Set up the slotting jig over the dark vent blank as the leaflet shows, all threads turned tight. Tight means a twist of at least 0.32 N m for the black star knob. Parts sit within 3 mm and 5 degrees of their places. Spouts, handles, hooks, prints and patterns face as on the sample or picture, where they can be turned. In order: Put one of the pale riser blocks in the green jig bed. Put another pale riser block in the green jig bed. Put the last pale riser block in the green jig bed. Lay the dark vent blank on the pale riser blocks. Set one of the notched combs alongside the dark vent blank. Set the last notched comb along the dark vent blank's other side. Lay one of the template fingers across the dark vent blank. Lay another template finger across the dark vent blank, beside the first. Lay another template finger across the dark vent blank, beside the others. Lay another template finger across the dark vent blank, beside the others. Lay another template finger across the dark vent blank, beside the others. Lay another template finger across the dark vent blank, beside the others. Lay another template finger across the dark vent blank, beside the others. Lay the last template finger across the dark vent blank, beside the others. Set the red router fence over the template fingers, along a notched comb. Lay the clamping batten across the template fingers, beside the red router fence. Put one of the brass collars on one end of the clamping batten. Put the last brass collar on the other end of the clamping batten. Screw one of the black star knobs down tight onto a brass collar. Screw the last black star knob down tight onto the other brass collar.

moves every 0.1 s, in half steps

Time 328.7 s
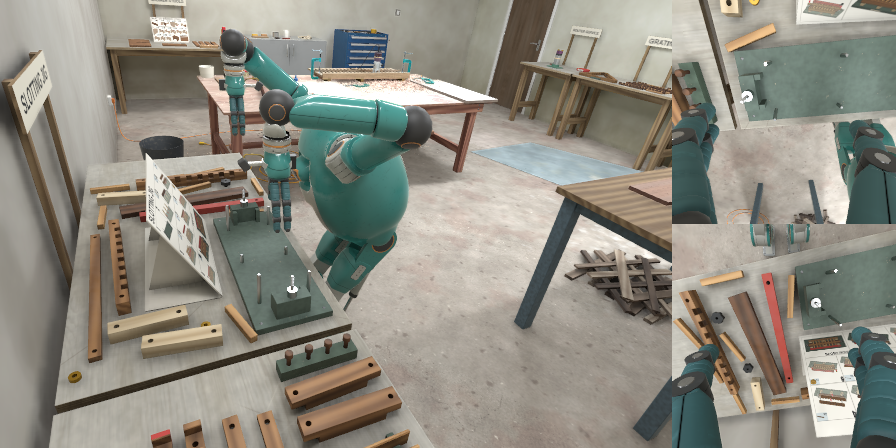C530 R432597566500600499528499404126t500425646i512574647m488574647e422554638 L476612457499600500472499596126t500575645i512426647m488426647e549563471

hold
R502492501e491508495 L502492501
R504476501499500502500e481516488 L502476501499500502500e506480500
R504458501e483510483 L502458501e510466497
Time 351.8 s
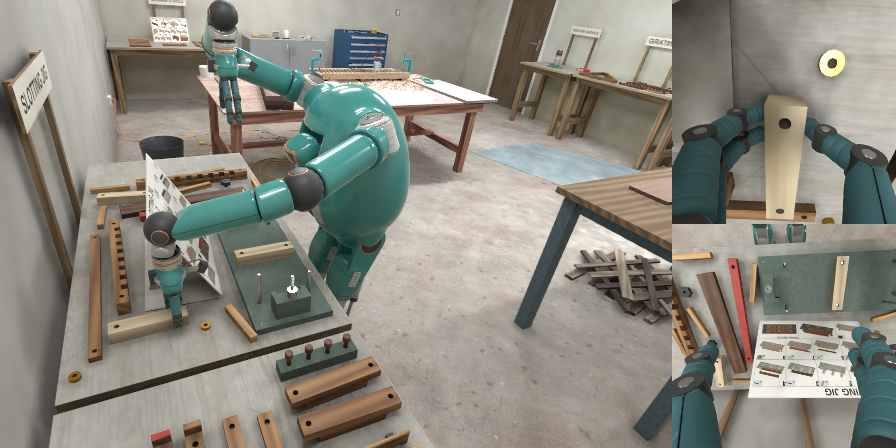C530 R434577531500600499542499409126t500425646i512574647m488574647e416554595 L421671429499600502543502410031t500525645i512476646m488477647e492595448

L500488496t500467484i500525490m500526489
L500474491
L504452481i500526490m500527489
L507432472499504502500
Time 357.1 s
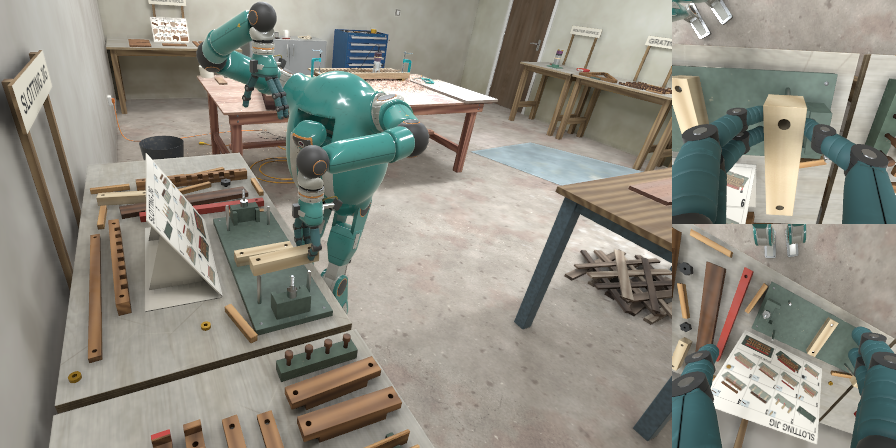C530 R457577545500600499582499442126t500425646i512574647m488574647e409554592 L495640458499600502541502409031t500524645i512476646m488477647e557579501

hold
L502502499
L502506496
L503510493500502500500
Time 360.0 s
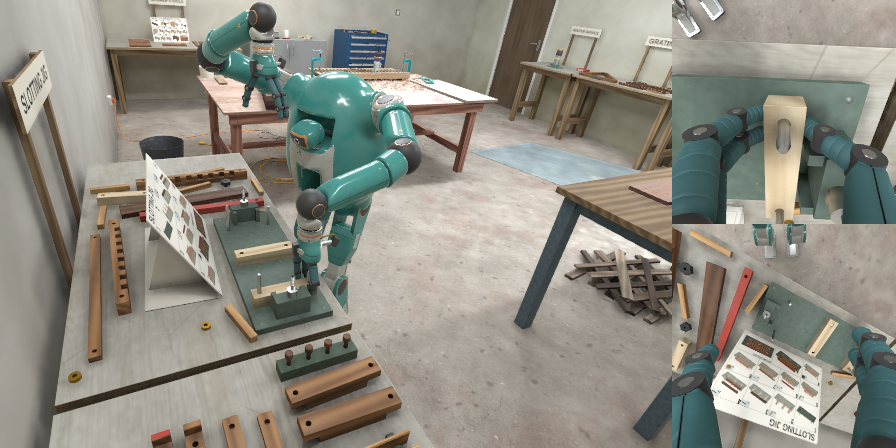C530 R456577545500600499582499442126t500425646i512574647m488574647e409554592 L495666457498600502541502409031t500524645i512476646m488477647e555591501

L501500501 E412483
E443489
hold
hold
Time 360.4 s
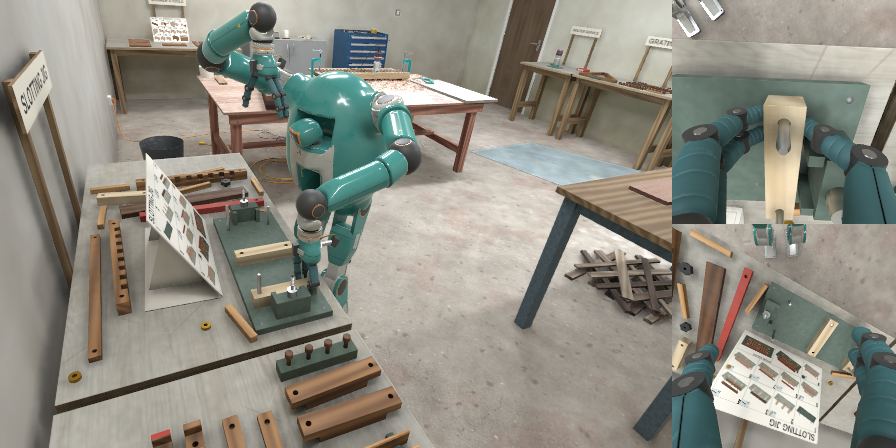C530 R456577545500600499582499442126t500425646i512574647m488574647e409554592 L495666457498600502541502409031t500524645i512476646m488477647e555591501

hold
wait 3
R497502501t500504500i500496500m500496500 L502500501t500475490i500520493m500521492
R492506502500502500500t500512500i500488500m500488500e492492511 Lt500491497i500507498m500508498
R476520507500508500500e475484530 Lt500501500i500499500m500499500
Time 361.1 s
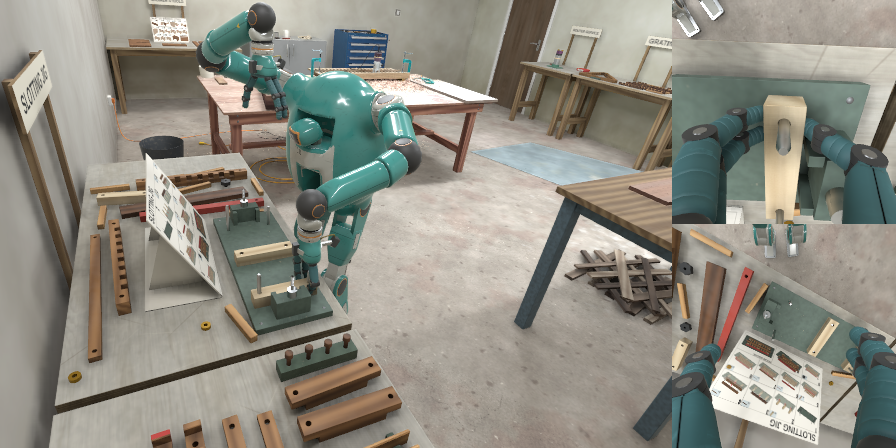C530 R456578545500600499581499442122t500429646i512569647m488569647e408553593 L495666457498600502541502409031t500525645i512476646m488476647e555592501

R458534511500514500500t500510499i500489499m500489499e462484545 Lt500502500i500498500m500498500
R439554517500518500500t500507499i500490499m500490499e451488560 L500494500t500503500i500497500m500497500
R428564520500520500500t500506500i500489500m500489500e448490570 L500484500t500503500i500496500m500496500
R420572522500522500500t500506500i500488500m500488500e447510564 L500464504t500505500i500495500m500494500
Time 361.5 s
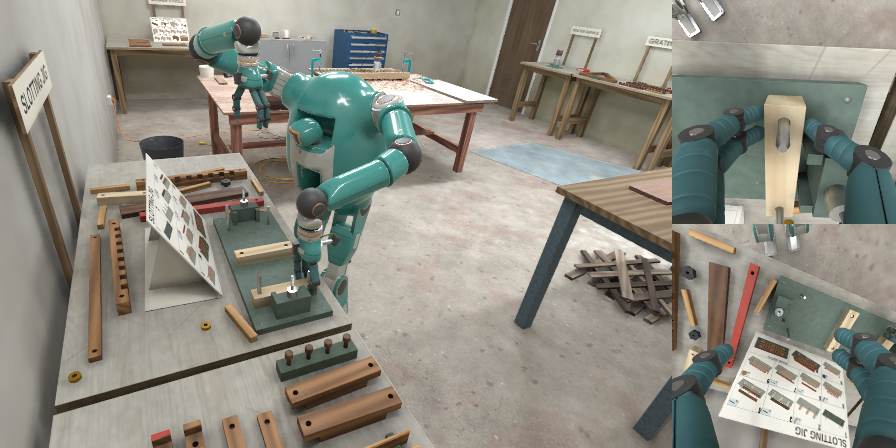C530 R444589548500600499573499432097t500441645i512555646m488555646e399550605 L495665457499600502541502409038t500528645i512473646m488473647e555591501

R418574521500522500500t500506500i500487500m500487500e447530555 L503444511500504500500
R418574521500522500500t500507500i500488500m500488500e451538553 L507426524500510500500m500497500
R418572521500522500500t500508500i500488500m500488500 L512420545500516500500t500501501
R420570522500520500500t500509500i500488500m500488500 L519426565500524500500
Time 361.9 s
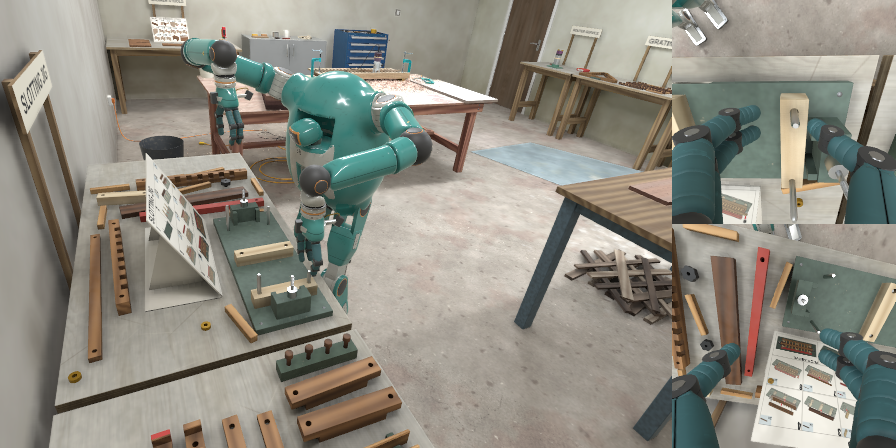C530 R426605553500600499561499421076t500448646i512541647m488541647e388558617 L497650463499600501534502406046t500532645i512469646m488469647e562583501

R419572524500520500500t500509500i500495500m500495500 L524438581500530500500
R417570523500518500500t500509500i500495500m500495500 L527448589500534500500
R415568522499518502500t500509500i500497500m500497500 L524450590500536500500
R415566522499516502500t500503500i500499500m500499500 L523450592501536498500
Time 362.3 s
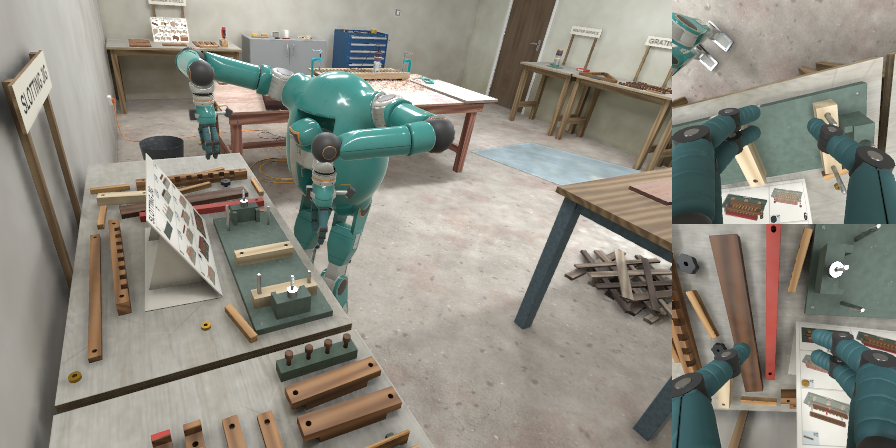C530 R408620558500600499549499413058t500459646i512534647m488534647e381566628 L502638481499600500510500401046t500532646i512469646m488469647e575575504

R412564523500514500500t500508499i500492499m500492499 L522450594501538498500
R411560525498512499500t500503500i500499500m500499500 L519454590501536498500e532466517
R411558525499510502500t500505500 L516458584500532500500
R414550524499508502500t500506500i500497500m500497500 L512468570502526501500
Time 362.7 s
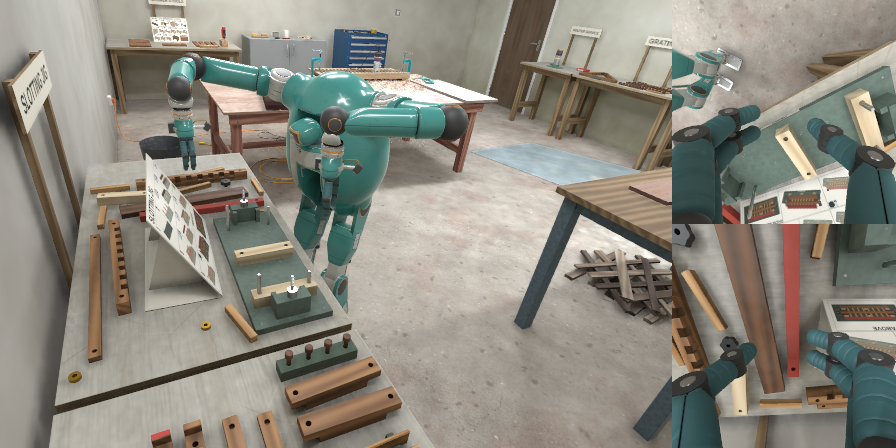C530 R391632562501600498542498409049t500464645i512530646m488530646e378572638 L507629498500600499487499401046t500532646i512469646m488469647e582568508

R419546524t500502500i500501500m500501500 L510480553503520499500
R422536522t500501500i500501500m500501500 L503488531503512499500
R426532519500502500500 L500494516503506499500
R428530520 L501500507
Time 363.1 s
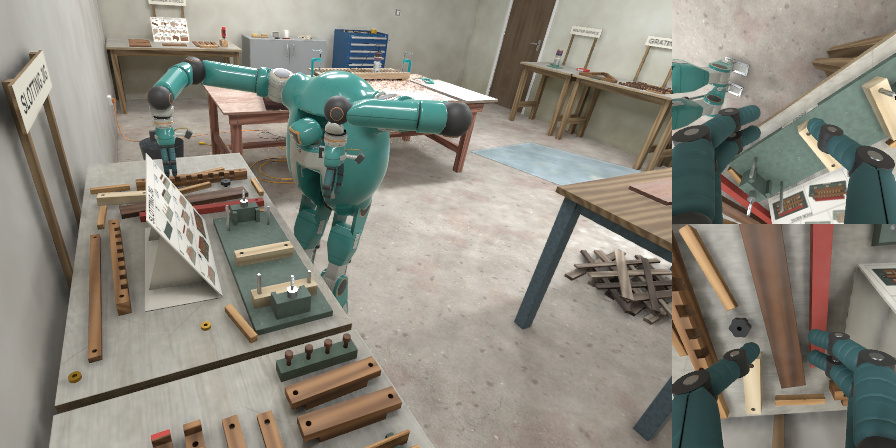C530 R371642568501600498539498408047t500467645i512531646m488531646e377577643 L508625509500600500474500403046t500532646i512469646m488469647e584566509

R429532518499502502500 L499500502500502500500
R429536518499504502500 L500500500
R430540516499506502500
R432544516498508499500
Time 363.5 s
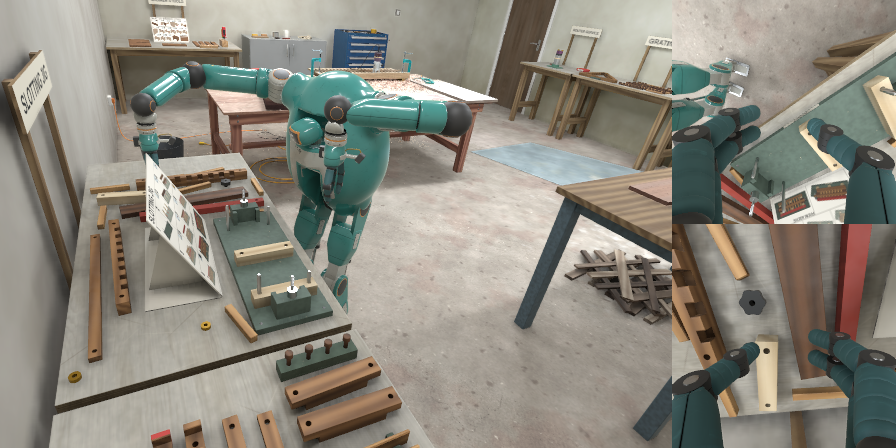C530 R356649572500600498536498407047t500467645i512532646m488532646e376581644 L508625509500600500473500404046t500532646i512469646m488469647e584566509

R438544514500510500500e499518490
R447540510499508502500e500516487
R461532509499506502500
R477518505499506502500
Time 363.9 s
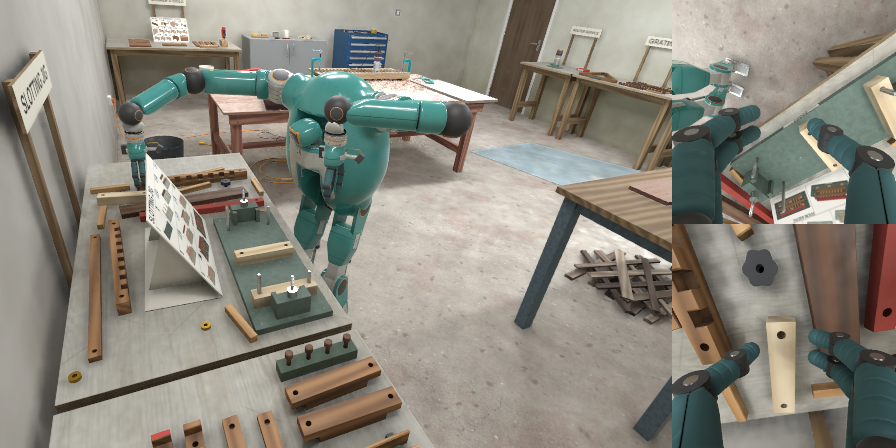C530 R345657574500600497531497405048t500467645i512532646m488532646e376585642 L508625509500600500473500404046t500532646i512469646m488469647e584566509

R491516504
R496506500
hold
hold
hold
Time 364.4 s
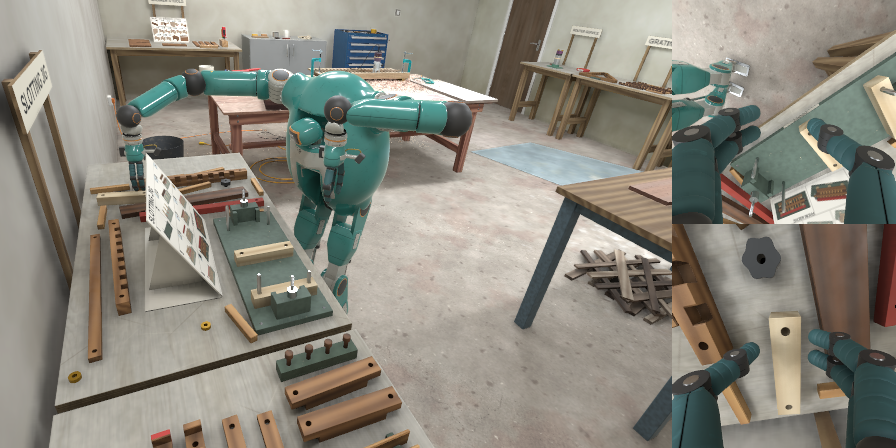C530 R342660575500600497529497404048t500467645i512532646m488532646e376586641 L508625509500600500473500404046t500532646i512469646m488469647e584567509

R501506498
R501516498
R501526498501500498500
R501534498
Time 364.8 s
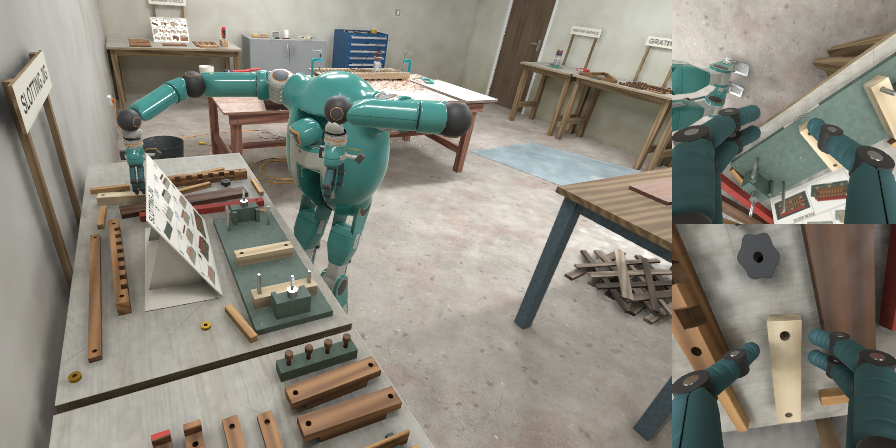C530 R343664574501600498529498404048t500467645i512532646m488532646e377588640 L508625509500600500473500404046t500532646i512469646m488469647e584567509

R501534498
R500528500t500504500i500496500m500496500
R500520500t500505500i500495500m500495500
R500512500
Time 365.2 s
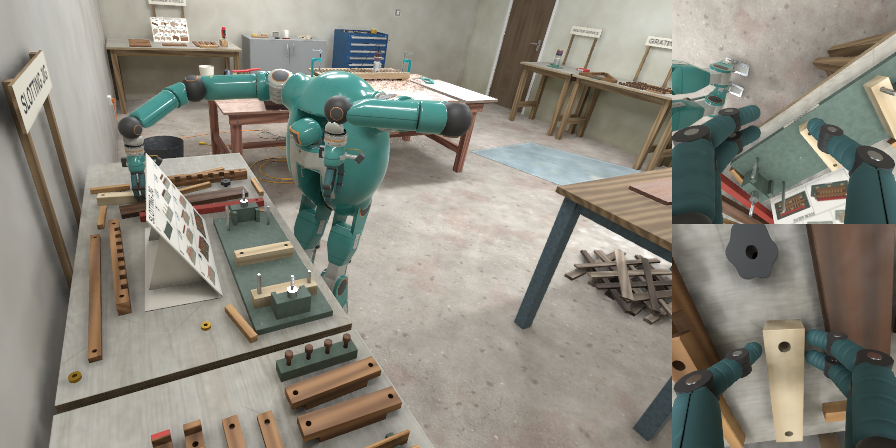C530 R343669574501600498529498404041t500470645i512528646m488528646e377591639 L508625509500600500473500404046t500532646i512469646m488469647e584567509

R500504500t500505500i500495500m500495500
Rt500505500i500495500m500495500
Rt500505500
R500500500t500501500i500499500m500499500
Rt500513496i500491498m500491498
Rt500525490i500481494m500481494
R501498498t500533484i500474490m500474490
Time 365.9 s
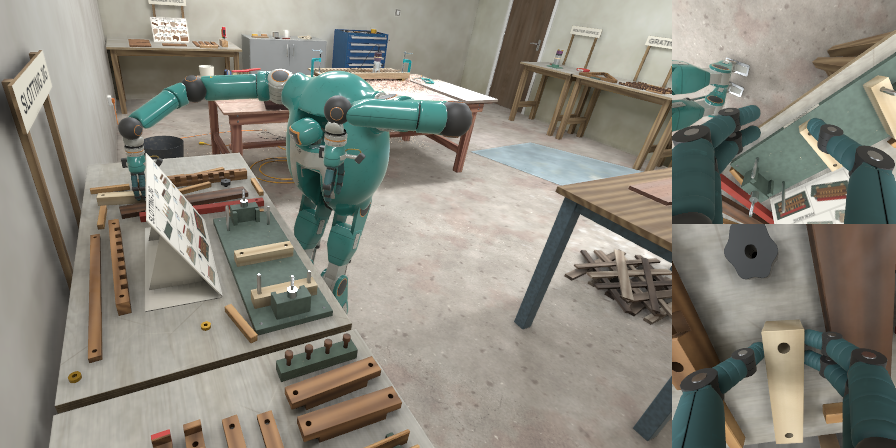C530 R343669574501600498529498404032t500475645i512525647m488525647e377592638 L508625509500600500473500404046t500532646i512469646m488469647e584567509

R505486498
R514472499t500532484i500473489m500473489
R536452497t500532485
R557440495i500473490
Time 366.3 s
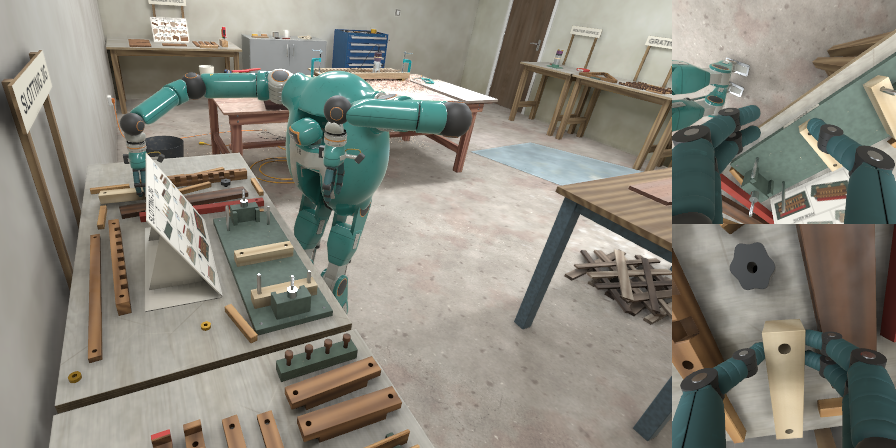C530 R347664574501600498529498404031t500476645i512524646m488524646e376588641 L508625509500600500473500404046t500532646i512469646m488469647e584567509

R575436493e496456528
R587442490e499458522
R594448490500498500500e500466516
R597448489e501472510
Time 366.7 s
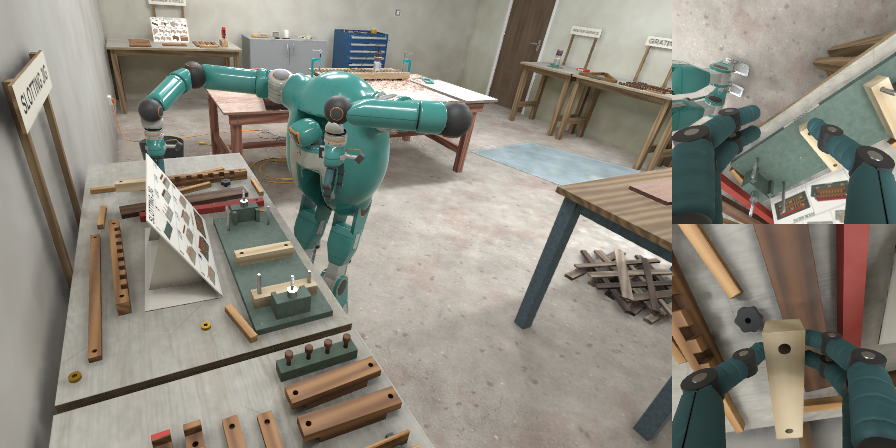C530 R365651572500600497529497404031t500476645i512524646m488524646e376580646 L508624509500600500473500404046t500532646i512469646m488469647e584567509

R599452490e502476501
R597452489499498497500e502478492
R597454484e504480484
R599458485500498500500
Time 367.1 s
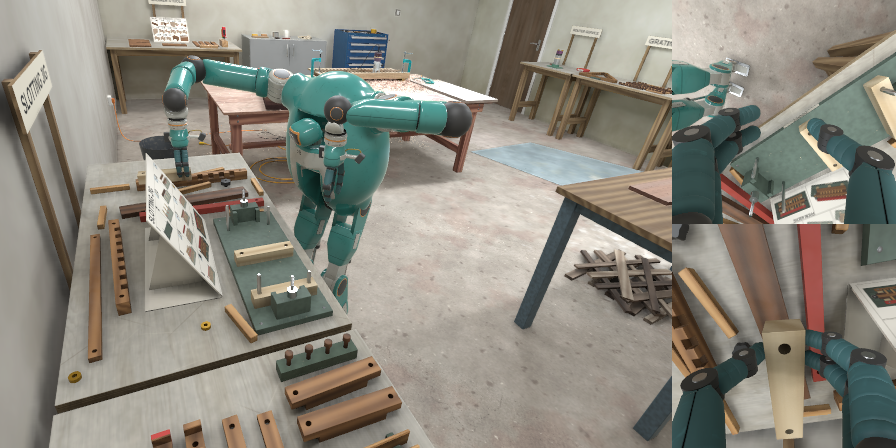C530 R383642570501600497530497405031t500476645i512524646m488524646e377575645 L508625509500600500473500404046t500532646i512469646m488469647e584567509

R598458483500498500500
R599464481501496498500
R601466477
R600470475500498500500
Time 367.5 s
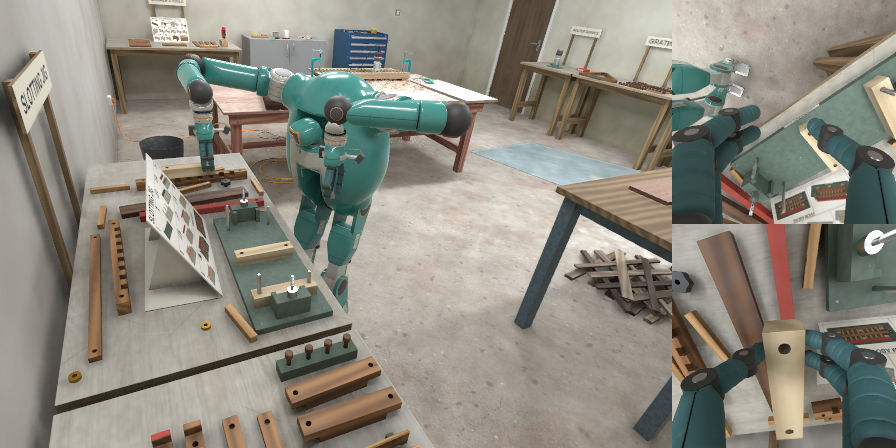C530 R405634566501600497532497405031t500476645i512524646m488524646e378572636 L508625509500600500473500404046t500532646i512469646m488469647e584567509

R600474470500496500500e520484429
R601478469500496500500e526484423
R601486464500496500500e531490417
R600494459500494500500
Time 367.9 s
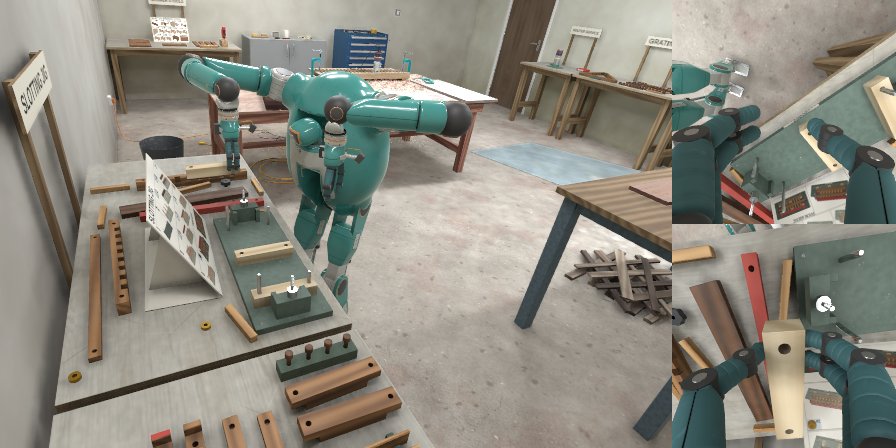C530 R427629560501600497535497406031t500476645i512524646m488524646e384570619 L508625509500600500473500404046t500532646i512469646m488469647e584567509

R595504451500494500500
R589514448498494499500
R583526447498494499500
R572532448500496500500
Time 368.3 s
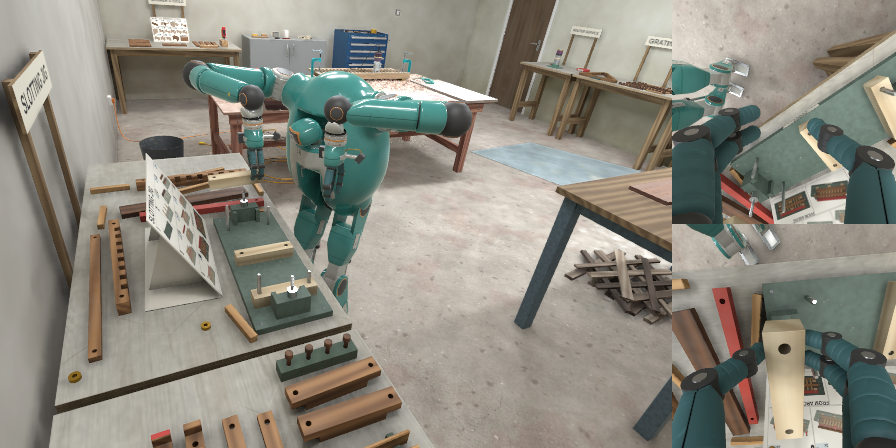C530 R447631549501600498539497408031t500476645i512524646m488524646e394572600 L508625509500600500473500404046t500532646i512469646m488469647e584567509

R552534455500496500500
R534530466e530512466
R517522482498498499500
R507512490
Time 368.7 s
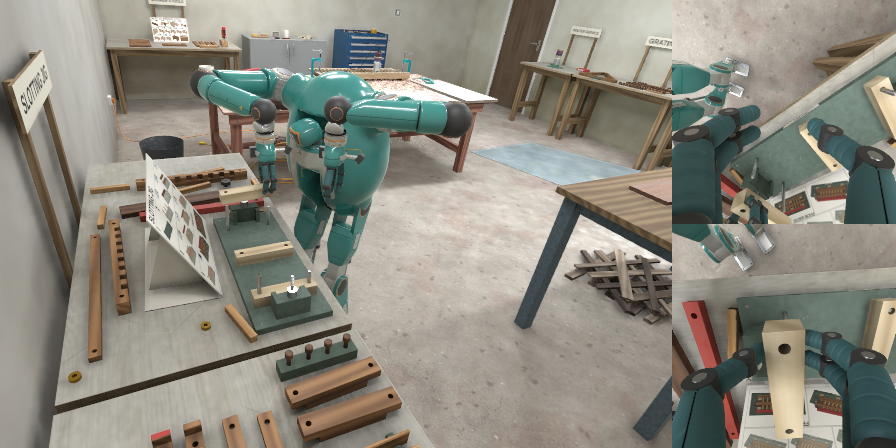C530 R458638540501600498541498409031t500476645i512524646m488524646e402576591 L508625509500600500473500404046t500532646i512469646m488469647e584567509

R504504497
hold
hold
hold
R498504499498500504500
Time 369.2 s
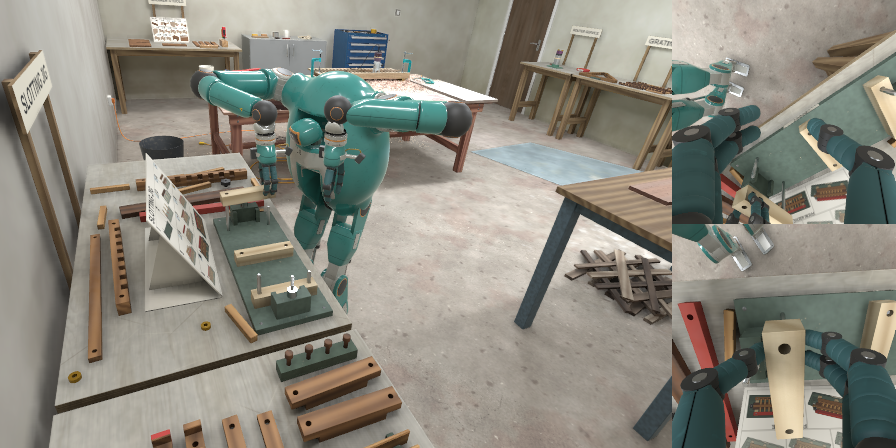C530 R458639540502600498541497409031t500476645i512524646m488524646e402576591 L508625509500600500473500404046t500532646i512469646m488469647e584567509

R500508500
R500512500495500504500
R499514502494500506500
R499514502
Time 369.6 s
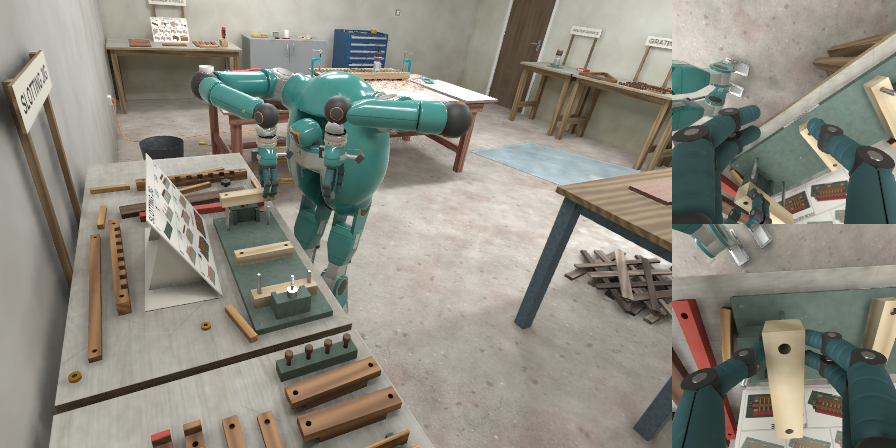C530 R458641540498600495541496409031t500476645i512524646m488524646e402577591 L508625509500600500473500404046t500532646i512469646m488469647e584567509

R500514500
R500518500
R500518500
R500520500
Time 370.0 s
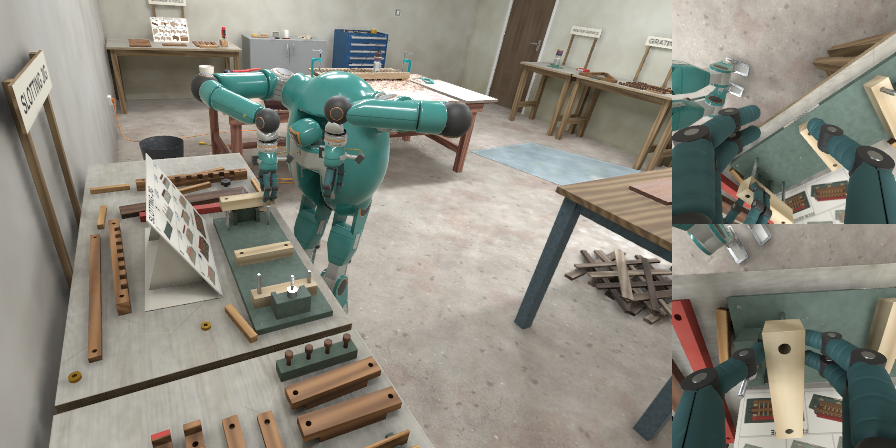C530 R458645540498600495541496409031t500476645i512524646m488524646e402579590 L508625509500600500473500404046t500532646i512469646m488469647e584567509

R500522500499500502500
R500526500
R500528500
R498534499
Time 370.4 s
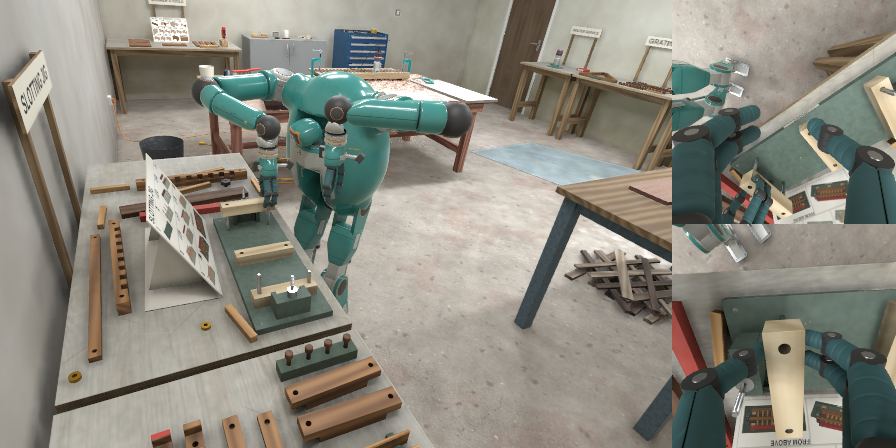C530 R458651540497600494541496409031t500476645i512524646m488524646e403582590 L508625509500600500473500404046t500532646i512469646m488469647e584567509

R500538500
R500540500
R500540500
R500538500
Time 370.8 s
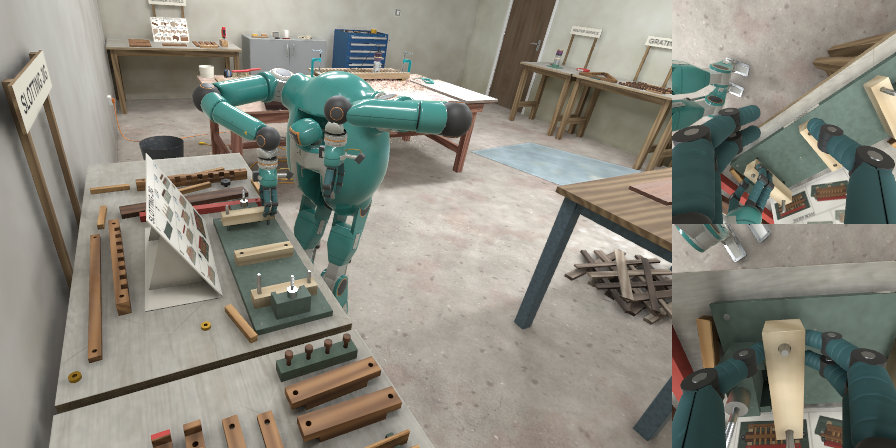C530 R458658539497600494541496409031t500476645i512524646m488524646e403587589 L508625509500600500473500404046t500532646i512469646m488469647e584567509

R500534500
R500524500
R500514500t500531486m500472489
R500506500
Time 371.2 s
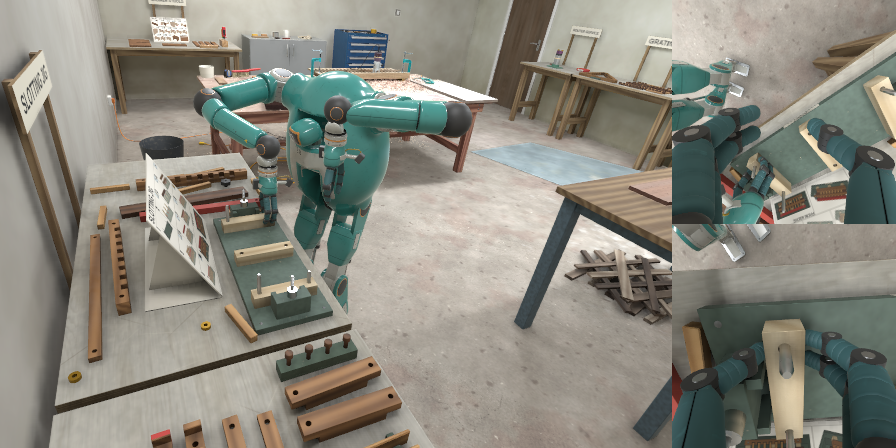C530 R458665539497600494541496409031t500476645i512524646m488524646e404591589 L508625509500600500473500404046t500532646i512469646m488469647e584567509

hold
hold
Rt500524491i500479493m500479493
R500502500500500500500t500508497i500493498m500493498e501494498
Rt500499500i500501500m500501500
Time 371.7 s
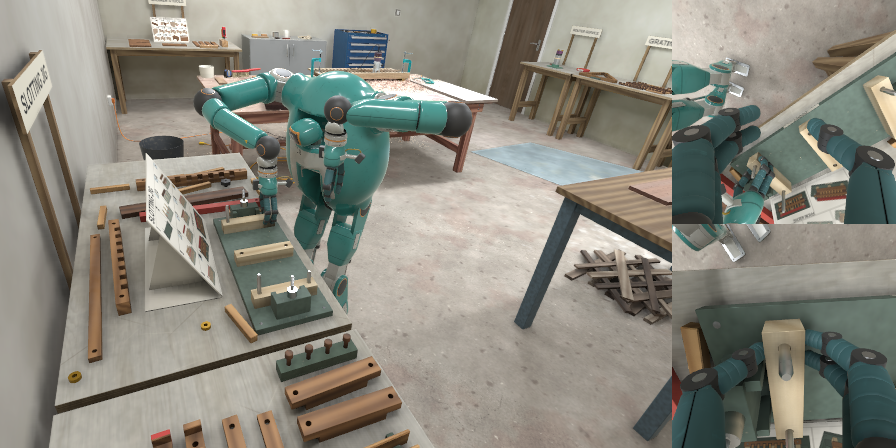C530 R458665539497600494541496409031t500476645i512524646m488524647e404590589 L508625509500600500473500404046t500532646i512469646m488469647e584567509

R499500502t500498500i500502500m500502500
R499494502t500497500i500503500m500503500
R499486502t500500499i500501500m500500499
R496464503t500495500i500505500m500505500
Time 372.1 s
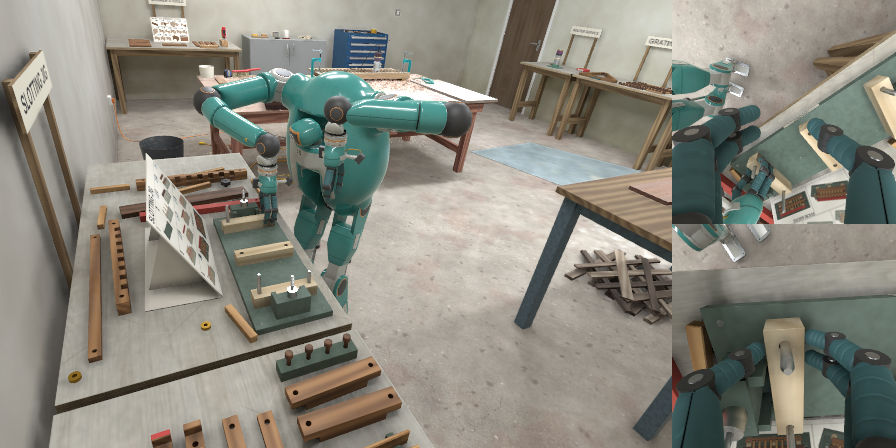C530 R458663540497600494541496409037t500473644i512528646m488528646e403589589 L508625509500600500473500404046t500532646i512469646m488469647e584567509

R490442506t500487501i500513500m500513500
R477424517t500483501i500516500m500517500
R462416527m500513500
R445420534503500499500t500492500i500507500
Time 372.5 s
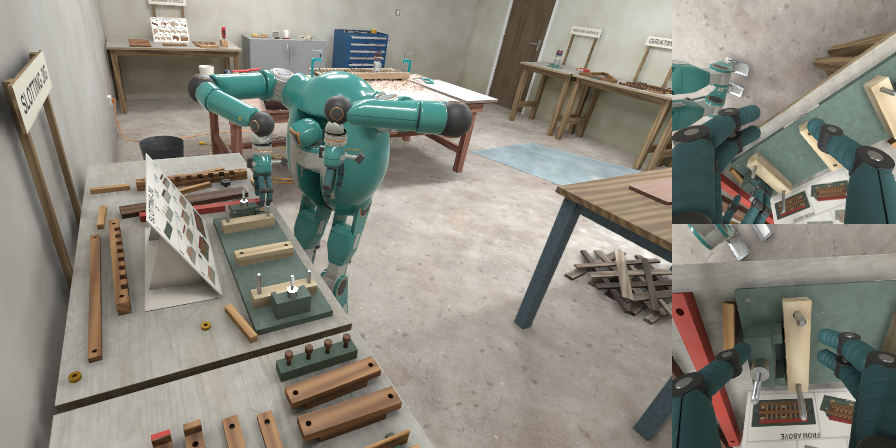C530 R452647544497600494541496409068t500458645i512542647m488542647e398581594 L508625509500600500473500404046t500532646i512469646m488469647e584567509

R431432540503498499500m500502500
R419448540503494499500e450464575
R410462540503492499500e452472581
R404480539503492499500e455486583
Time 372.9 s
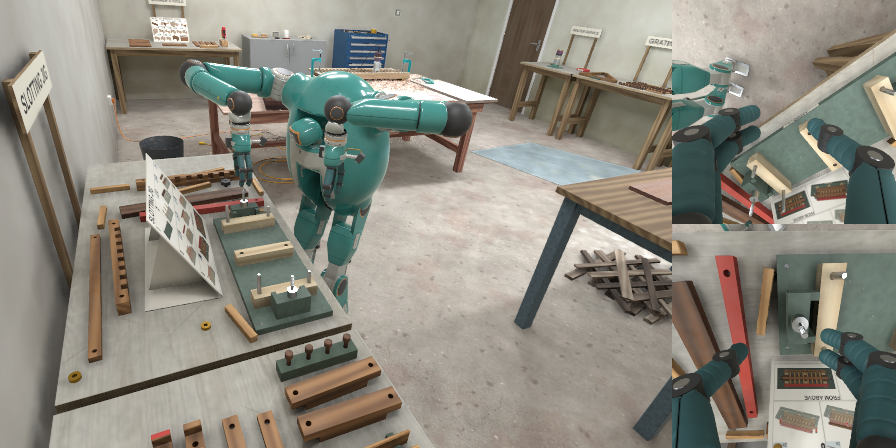C530 R434636553499600495545496411071t500455645i512543647m488543647e387573610 L508625509500600500473500404046t500532646i512469646m488469647e584566509

R402500538504492497500e461500581
R400514537503492499500e466506579
R400526537503494499500e473510574
R405540537503496499500e478514570
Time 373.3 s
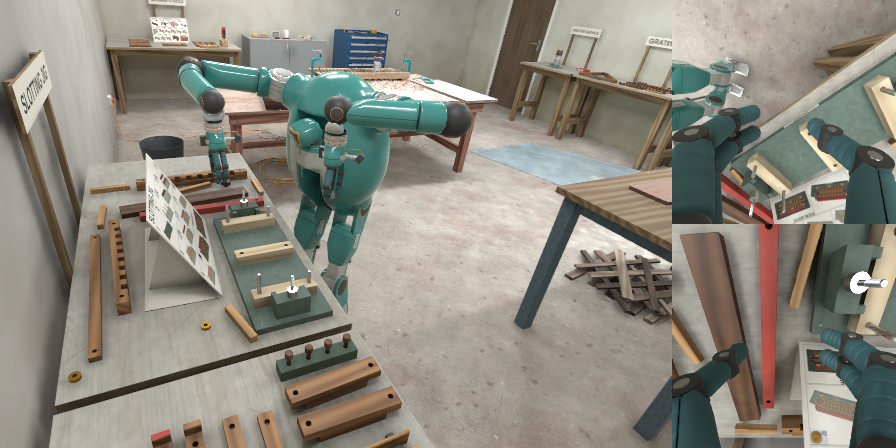C530 R412640561500600497550497413071t500455645i512543647m488543647e380574627 L508625509500600500473500404046t500532646i512469646m488469647e584567509

R408544534500496500500
R412552536
R415556536502498501500
R422558535
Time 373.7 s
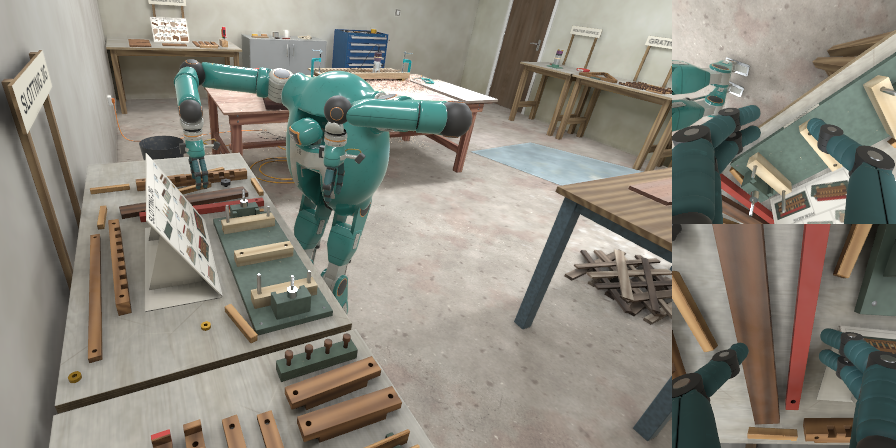C530 R393651569500600498552498414071t500455645i512543647m488543647e377578640 L508625509500600500473500404046t500532646i512469646m488469647e584567509

R430558533
R446550528
R462538520
R478524511
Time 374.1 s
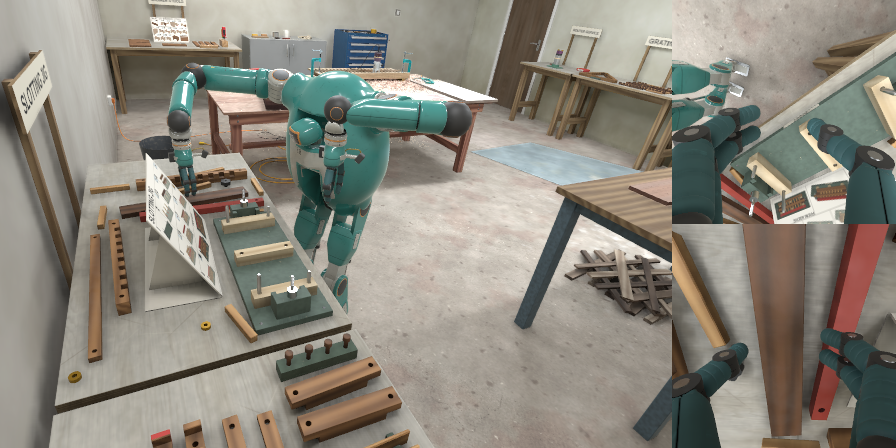C530 R382661574500600498552498414071t500455645i512543647m488543647e376582646 L508625509500600500473500404046t500532646i512469646m488469647e584567509

R490512506
hold
R498502499
hold
R500500500
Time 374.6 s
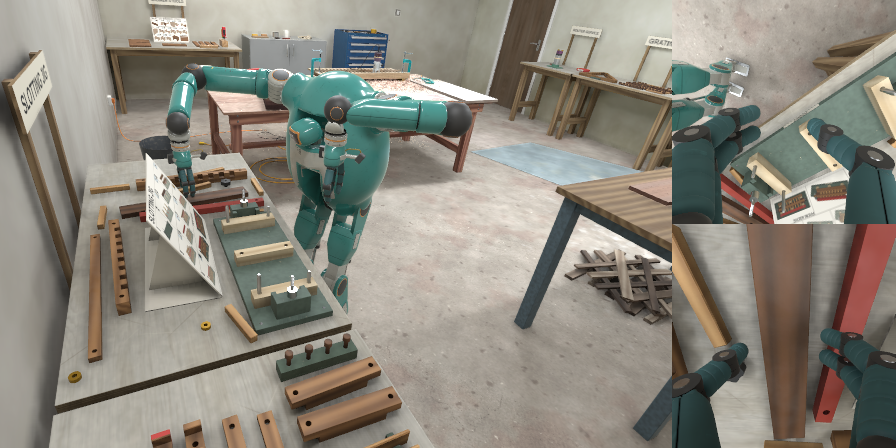C530 R381662575500600498552498414071t500455645i512543647m488543647e376583647 L508625509500600500473500404046t500532646i512469646m488469647e584567509

R502500501
R502506501
R501516498501502498500
R501526498
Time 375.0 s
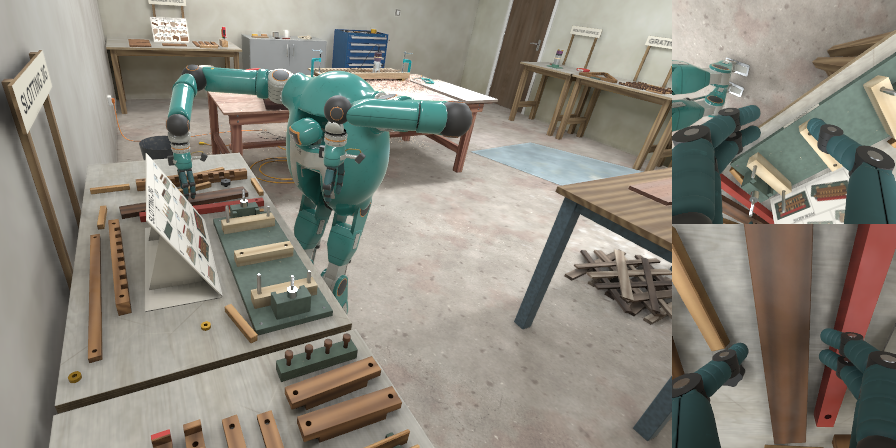C530 R382665574501600498551498414071t500455645i512543647m488543647e376584647 L508625509500600500473500404046t500532646i512469646m488469647e584567509

R503532499e500510491
R502534501
R500530500t500504500i500496500m500496500
R500520500t500505500i500495500m500495500
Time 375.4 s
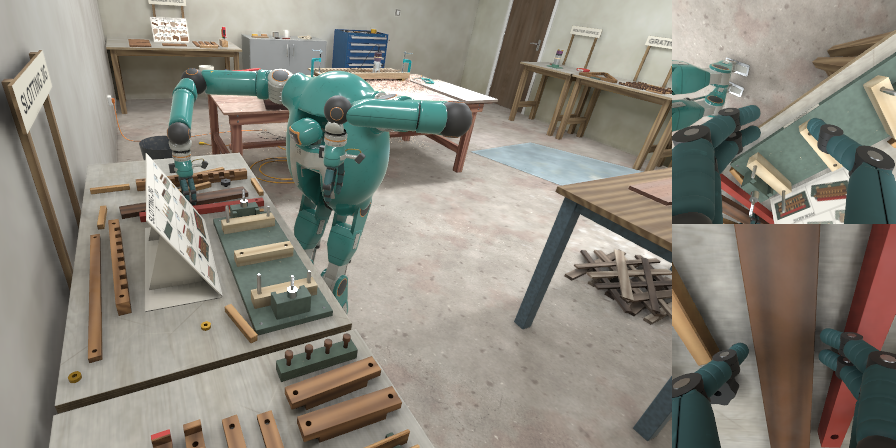C530 R382671575501600499551498414070t500456645i512543647m488543647e376586645 L508625509500600500473500404046t500532646i512469646m488469647e584567509

R500510500t500505500m500495500
R500506500t500505500i500495500m500495500
Rt500505500i500495500m500495500
R500500500t500505500i500495500m500495500
Rt500499500i500499500m500499500
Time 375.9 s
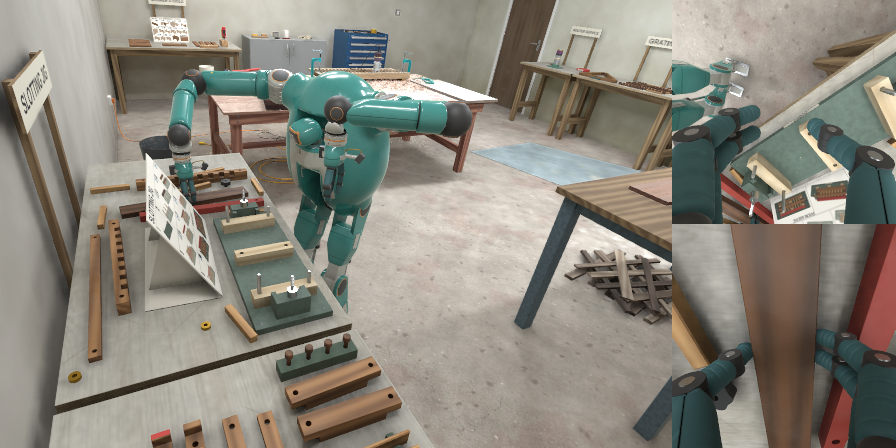C530 R382672574501600498551498414058t500462646i512537647m488537647e376587645 L508625509500600500473500404046t500532646i512469646m488469647e584567509

Rt500513498i500491499m500491499
Rt500526493i500481496m500481496
R500498500t500537487i500473493m500473493
R503486499500504500500t500535488i500473493m500473493
R505470498500508500500t500535487i500471492m500471492
R508450498500518500500
